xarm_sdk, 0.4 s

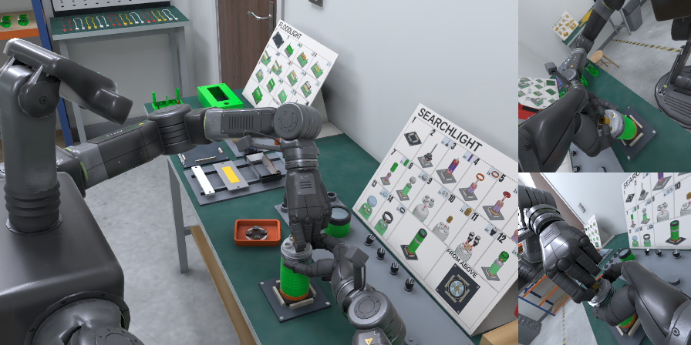R 465 -44 912, -41 88 -25, 91 42 0, 50, tips 16 15 124, 25 82 125, 7 80 125, -10 43 56, -22 41 51. L 464 -38 936, 0 1 -100, 41 91 1, 9, tips 16 -30 106, 18 -64 108, 6 -45 63, -10 -43 56, -22 -42 50. Base. Camera 33 -611 1533, 44 72 -53, 85 -52 0
right.set_servo_cartesian([465.0, -44.0, 912.1, -179.4, -75.4, 114.4])
right.set_gripper_position(447)
right.move_thumb(15.9, 15.3, 124.2)
right.move_index(24.9, 81.5, 125.5)
right.move_middle(7.0, 80.0, 125.4)
right.move_ring(-9.9, 43.3, 55.7)
right.move_little(-21.6, 41.5, 51.0)
left.set_servo_cartesian([463.6, -38.0, 936.2, 179.5, 0.0, 155.7])
left.set_gripper_position(82)
left.move_thumb(16.4, -30.1, 106.0)
left.move_index(18.2, -63.7, 107.9)
left.move_middle(6.2, -45.1, 62.5)
left.move_ring(-10.3, -43.1, 55.9)
left.move_little(-21.9, -42.1, 50.4)
base.move(0.0, 0.0, 0.0)

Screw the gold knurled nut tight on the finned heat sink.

right.set_servo_cartesian([466.2, -44.9, 905.6, -179.8, -74.9, 114.6])
right.set_gripper_position(315)
right.move_thumb(12.1, 64.2, 103.3)
right.move_index(21.8, 53.8, 119.7)
right.move_middle(6.2, 56.6, 118.2)
right.move_ring(-10.1, 43.6, 55.4)
right.move_little(-21.1, 41.5, 51.1)
left.set_servo_cartesian([464.7, -35.5, 936.3, 179.7, 0.5, 202.9])
left.set_gripper_position(92)
left.move_thumb(16.7, -29.8, 105.9)
left.move_index(18.3, -64.8, 107.9)
left.move_middle(6.2, -44.1, 68.5)
left.move_ring(-10.2, -40.7, 63.5)
left.move_little(-21.9, -40.6, 55.1)
base.move(-0.1, -0.2, 0.0)
